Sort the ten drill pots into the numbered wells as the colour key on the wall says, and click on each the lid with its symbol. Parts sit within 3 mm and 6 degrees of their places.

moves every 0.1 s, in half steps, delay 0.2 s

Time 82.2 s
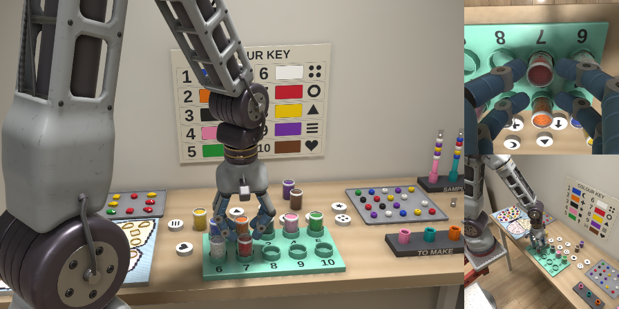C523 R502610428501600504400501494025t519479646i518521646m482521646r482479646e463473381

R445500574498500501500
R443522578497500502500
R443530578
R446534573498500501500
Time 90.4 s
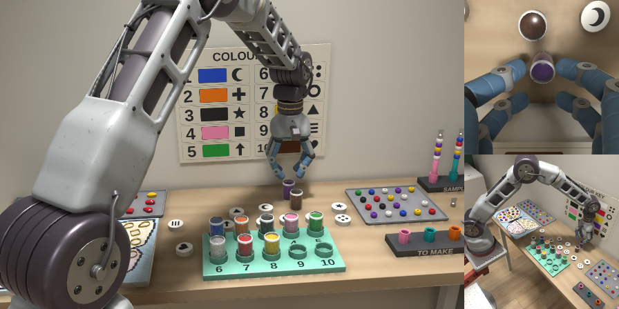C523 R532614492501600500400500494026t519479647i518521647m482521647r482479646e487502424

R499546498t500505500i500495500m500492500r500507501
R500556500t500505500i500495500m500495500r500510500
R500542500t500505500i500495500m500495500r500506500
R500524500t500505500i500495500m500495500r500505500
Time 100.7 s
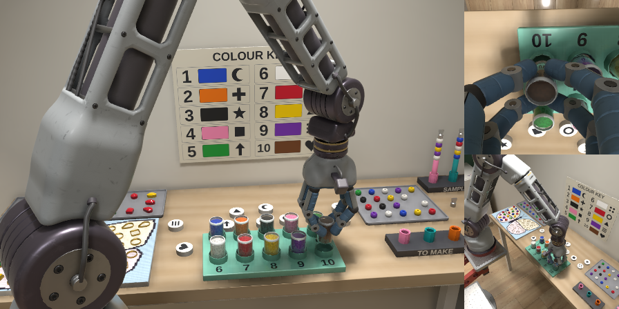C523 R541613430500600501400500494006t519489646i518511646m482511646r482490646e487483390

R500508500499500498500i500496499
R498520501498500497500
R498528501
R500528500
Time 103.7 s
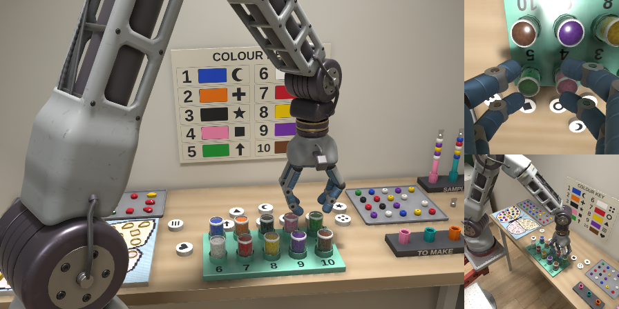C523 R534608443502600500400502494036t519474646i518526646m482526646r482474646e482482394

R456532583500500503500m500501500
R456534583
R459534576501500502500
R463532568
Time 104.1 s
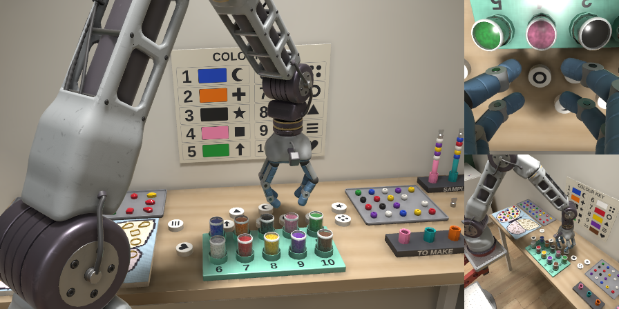C523 R525614460501600499400501494036t519474647i518526646m482526646r482474646e481487406

R472530554
R481526538
R490516520
R496508508
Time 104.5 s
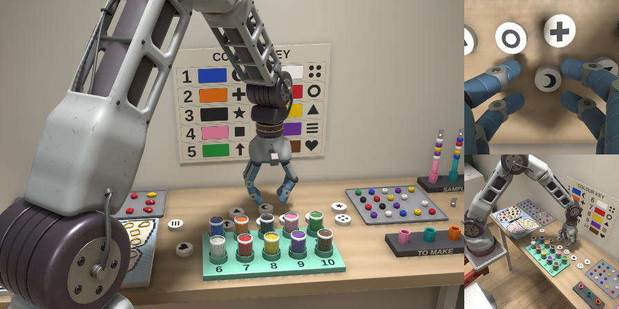C523 R518621474501600499400500494036t519474647i518526646m482527646r482474646e481493416

hold
hold
R502502499t500501500
R500518500t500504500i500497500m500497500r500503500
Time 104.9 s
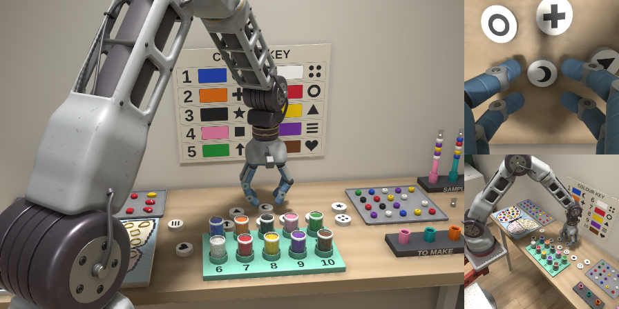C523 R516623477500600500400500494036t519474647i518526646m482527646r482474646e481494419

R500536500t500505500i500496500m500496500r500504500
R499538498t500505500i500496500m500496500r500504500
R500526500t500505500i500496500m500496500r500504500
R500512500t500505500i500496500m500496500r500504500
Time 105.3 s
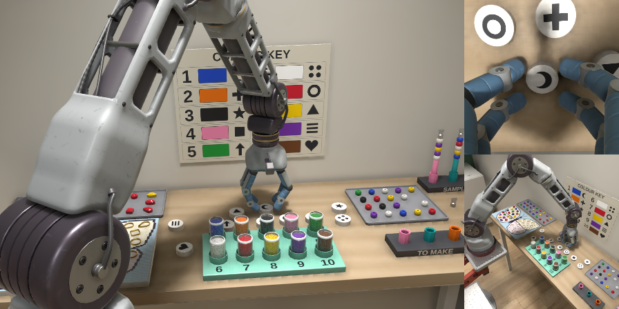C523 R516628477500600500400500494030t519478647i518524646m482524646r482477646e482496420

Rt500505500i500496500m500496500r500504500
Rt500505500i500496500m500496500r500504500
Rt500505500i500496500m500496500r500504500
Rt500505499i500496500m500496500r500504500
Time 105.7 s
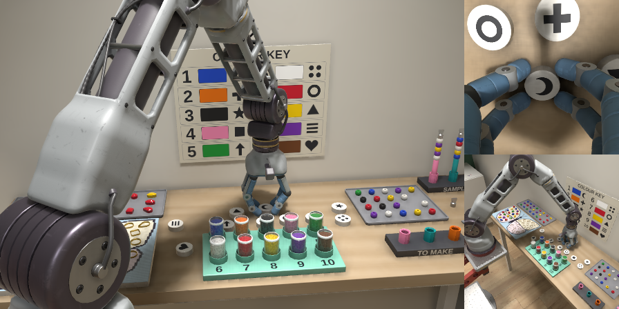C523 R516630477500600500400500494020t519483647i518520646m482520646r482481646e483497422

Rt500506499i500496500m500496500r500504500
Rt500500499i500496500m500501500r500504500
Rt500499500i500501500r500502500
R499500498t500504498i500494498m500494498r500505498
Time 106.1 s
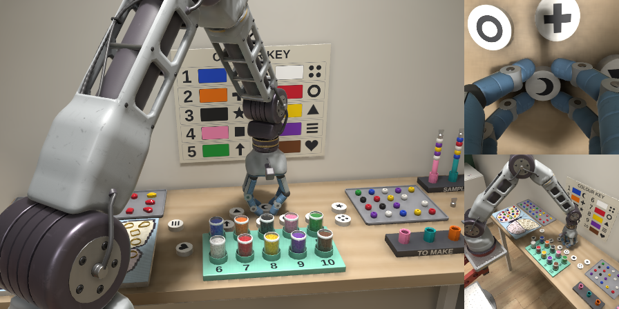C523 R516630477501600500400501494014t519487647i518517646m482517646r482484646e483497422

R497480495t500510497i500489496m500487496r500511496
R490456490t500513495i500484494m500482493r500515493
R475438471
R458434451m500485494r500515494
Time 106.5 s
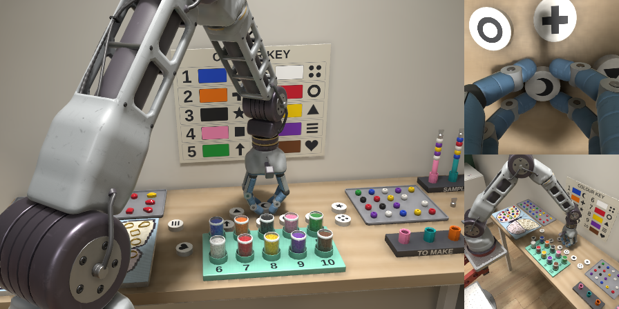C523 R516627476500600500400500494010t519489646i518515646m482515646r482486646e482497421

R446440435r500514494
R440456427
R435470423
R435478423
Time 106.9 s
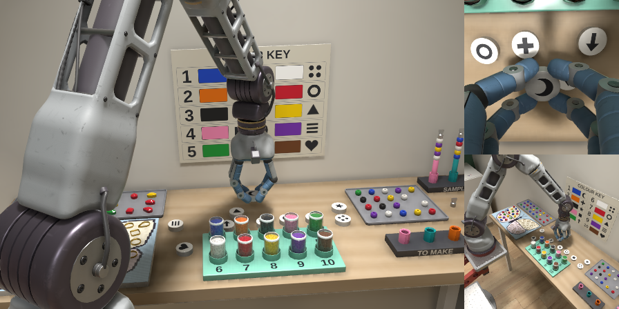C523 R507615466501600500400501494007t520490645i518513645m482514645r482487645e474486409

R438486427
R445492434
R458500449
R471504467
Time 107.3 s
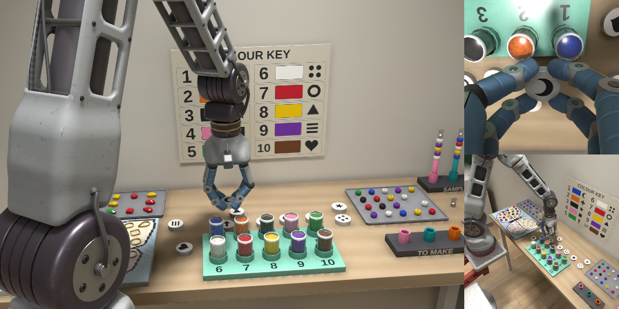C523 R494610450501600500400501494007t520490645i518513645m482514645r482487645e464478395

R486506483
hold
R500500500500500500500
hold
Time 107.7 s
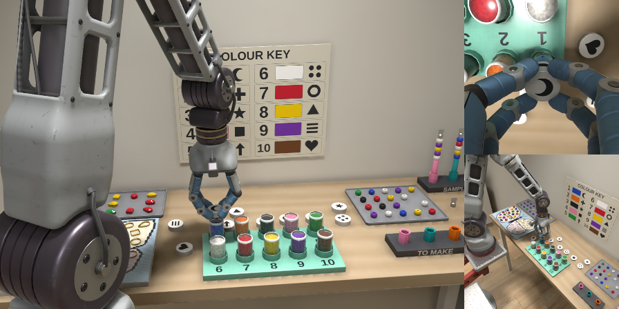C523 R489611444501600500400501494007t520490645i518513645m482514645r482487645e461475390

Rt498510495i500484493m500483493r500516493
R500508500497500500500t498512494i500481491m500480491r500519491
R500516500t499513494i500480491r500520491
R500520500497500500500i500481491
R502520499
R500520500
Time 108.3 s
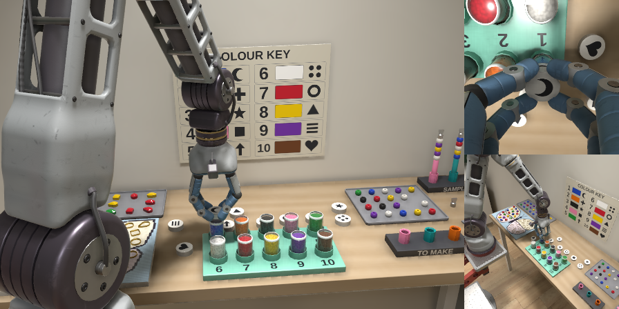C523 R488612444501600499400501494006t520491645i518513645m482514645r482487645e461476391

R500516500
R500510500
hold
hold
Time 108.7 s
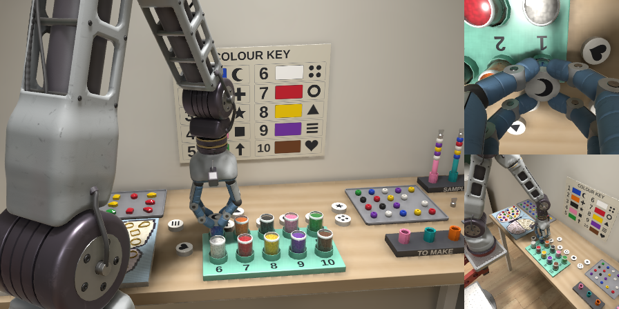C523 R488616444501600498400501494006t520491645i518513645m482514645r482488645e463477395

hold
R500508500
R500516500
R499522498
R499526498
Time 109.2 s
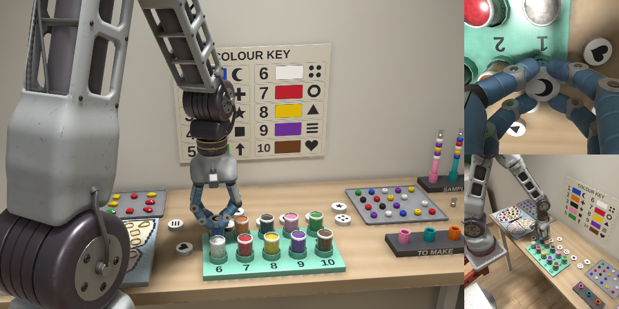C523 R489617444501600498400501494006t520491645i518513645m482513645r482488645e463477395

hold
hold
hold
R502508499t499506498i500491497m500491497r500510496
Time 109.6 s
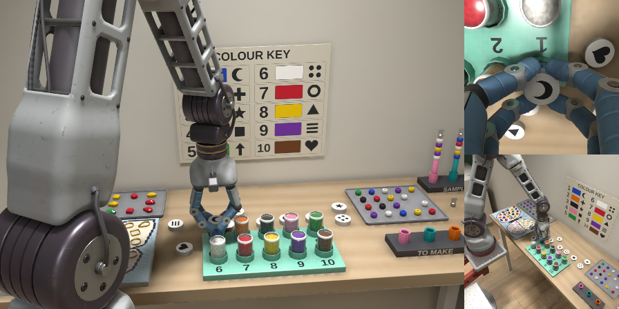C523 R488619444501600499400501494003t521492645i518512644m482512644r482488645e464478397

R502498499t500499500i500499500m500499500r500501500
R500498500i500501500m500501500r500499500
hold
R501498502t499500499
Rt499499500i500501500m500501500r500500499
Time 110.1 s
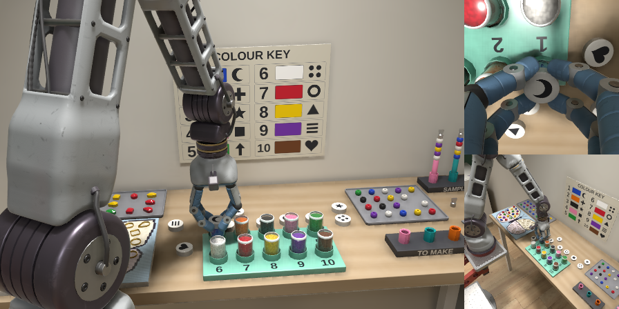C523 R488618444501600498400501494007t521491645i518513645m482513645r482486646e463478396

Rt499494500i500504500m500505500r500496500
R500498500t498489501i500509501m500509501r500493500
Rt498487501i500511502m500511502r500492501
Rt498491501i500508502m500507502
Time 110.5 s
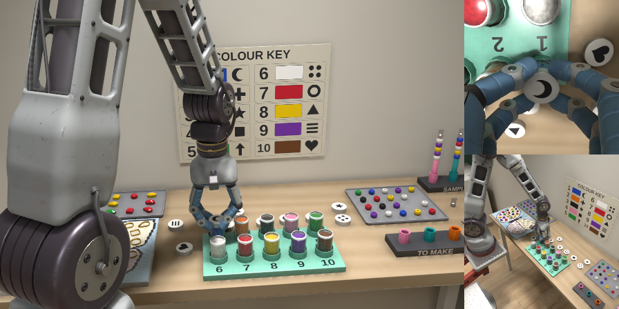C523 R489618444501600498400501494010t521489645i518515645m482515645r482485645e463478396

R500498500m500504501
R500486500500498500500t499496500i500505500m500505500r500495500
R504470502500496500500i500503500m500503500r500496500
R519450513500492500500t500498500i500501500
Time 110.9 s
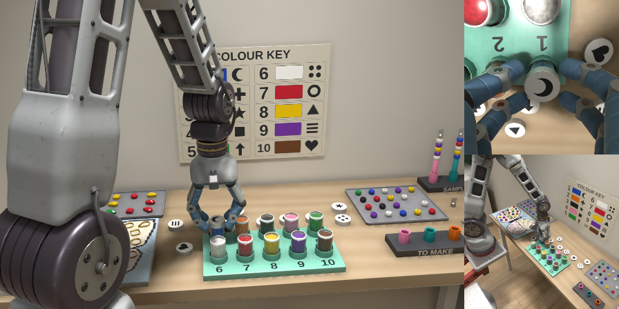C523 R489617444501600498400501494032t519477646i518525647m482525646r482477646e463477396

R537442525501492502500m500499500
R558462540501490502500
R571496548500490500500
R574530553500490500500
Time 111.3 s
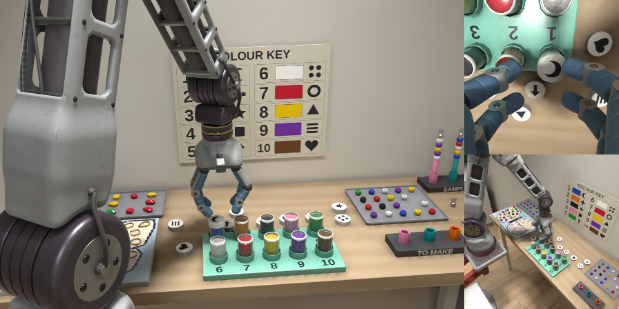C523 R492608447501600499401501489037t518474646i518527647m482527646r482473646e462476391

R569544549500492500500
R558556540502492499500
R545556532502490499500
R530548521502492499500
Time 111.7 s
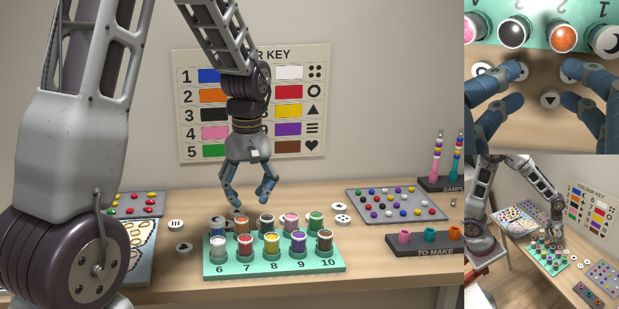C523 R505611455500600499401500483037t518474646i518527647m482527646r482473646e471481401

R515536511502494499500
R506520505
R501508502
R500500500500500500500
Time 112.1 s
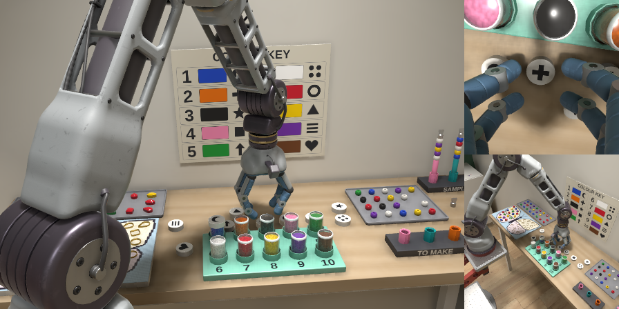C523 R514622461500600500403500477037t518474646i518527647m482527646r482473646e479488409

hold
R500504500i500498500m500499500r500501500
R500518500t500504500i500495500m500496500r500504500
R497536500
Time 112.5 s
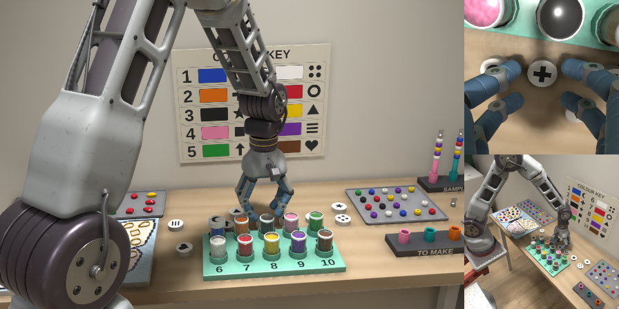C523 R514623462500600500403500477037t518474646i518527647m482527646r482473646e479488410

R497536500i500495500m500496500r500504500
R500526500t500504500i500495500m500496500r500504500
R500512500i500495500m500496500r500504500
R500506500t500504500i500495500m500496500r500504500
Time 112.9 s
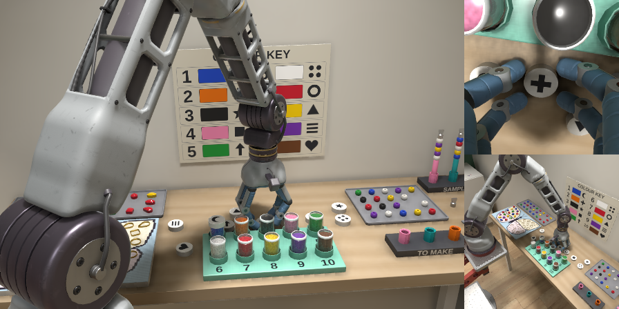C523 R514629462500600500403500477028t518478646i518521647m482522646r482477646e481491413

Rt500504500i500496500m500496500r500504500
Ri500495500m500496500r500504500
Rt500503500m500496500r500504500
Rt500504500i500496500m500496500r500504500
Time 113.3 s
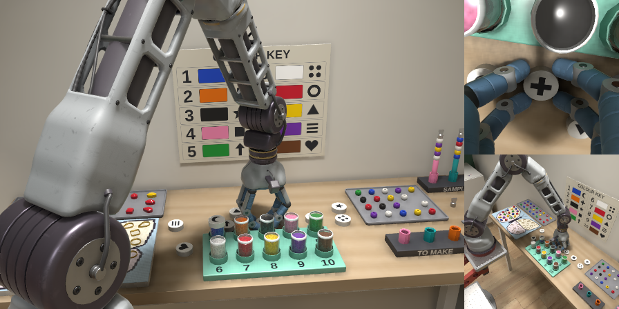C523 R514630461500600499403500477019t518483646i518517646m482518646r482482646e481491414

Ri500500501m500496500r500499500
Rt500501500i500497499m500497499r500502499
R500500500t500504498i500490496m500491497r500509497
R500484500500502500500t500508496i500484493m500486494r500516494
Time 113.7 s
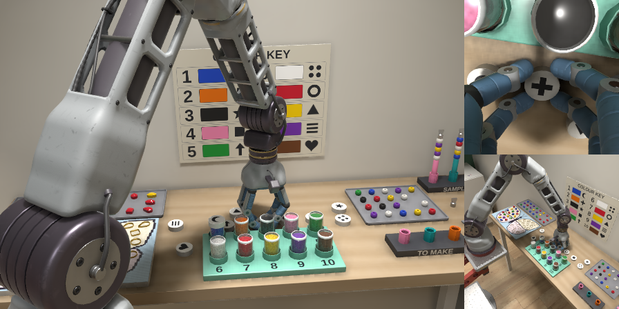C523 R514630461500600499403500477015t518485646i518516647m482516647r482483647e481491414

R498460497500506500500t500510496i500484494m500485494r500516494
R492436489500510500500t500509496i500487495
R485424479502510499500m500489495
R474428464500510500500
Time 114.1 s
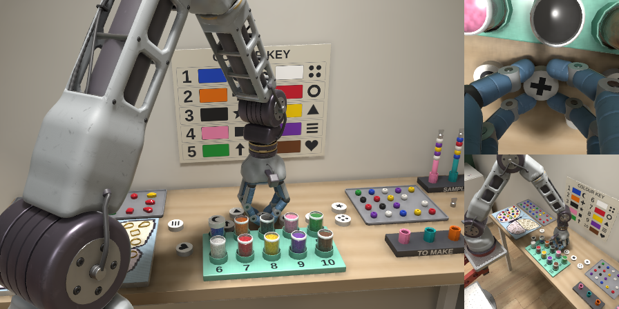C523 R513626461500600499402500479010t519486645i518513645m482513645r482486646e480490412

R464442450500512500500
R459464443501512502500
R460484445501512502500
R469502456498510501500
